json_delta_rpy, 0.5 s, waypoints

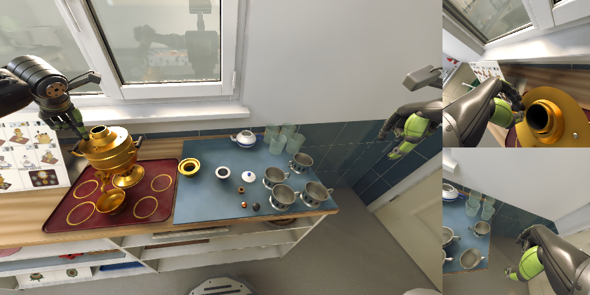R 341 -441 303, -1 -1 -100, 88 -48 0, 38, tips 15 10 124, 15 84 125, 6 43 74, -10 40 66, -22 39 60. L 552 408 244, -1 0 -100, -64 -77 0, 21, tips 15 -28 124, 24 -64 125, 7 -64 126, -10 -40 66, -21 -40 59. Base. Head -6 42. Camera 104 -9 545, 74 -7 -67, -10 -100 0

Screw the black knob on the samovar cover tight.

{"right": {"position": {"x": -0.2, "y": 0.3, "z": 0.2}, "grip": 0.40, "thumb": {"thumb_x": 0.0, "thumb_y": 0.1, "thumb_z": 0.0}, "index": {"index_x": 0.3, "index_y": -0.3, "index_z": 0.0}, "middle": {"middle_x": 0.0, "middle_y": 0.0, "middle_z": 0.1}, "ring": {"ring_x": 0.0, "ring_y": 0.1, "ring_z": -0.5}, "little": {"little_x": 0.2, "little_y": 0.0, "little_z": 0.1}}, "left": {"position": {"x": -0.9, "y": 0.9, "z": -0.8}, "rotation": {"roll": -0.2, "pitch": 0.3, "yaw": -42.8}, "grip": 0.03, "thumb": {"thumb_x": 1.3, "thumb_y": -17.0, "thumb_z": -4.9}, "index": {"index_x": -1.5, "index_y": 8.0, "index_z": -2.9}, "middle": {"middle_x": -0.9, "middle_y": 7.9, "middle_z": -3.7}, "ring": {"ring_x": 0.0, "ring_y": 0.1, "ring_z": -4.8}, "little": {"little_x": 0.0, "little_y": 0.0, "little_z": -3.0}}, "base": {"forward": 0.0, "left": 0.1, "turn_left": 0.0}}
